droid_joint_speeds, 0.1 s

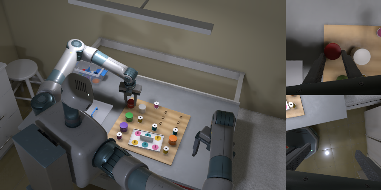R joints 25 113 1 120 -58 101 -151, 334 -503 362, 0 0 -100, 0 -100 0, 128. L joints 96 34 -108 107 -98 76 103, 608 168 53, 12 7 -99, 47 -88 0, 46. Torso joints 679. Base. Camera -430 -724 1431, 57 44 -69, 64 -77 4

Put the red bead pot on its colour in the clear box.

[0.01, -0.01, -0.01, 0.01, -0.01, 0.00, 0.00, 0.00, 0.08, 0.01, 0.04, 0.01, 0.09, 0.06, -0.02, 0.66, 0.003, 0.000, 0.000, 0.00]
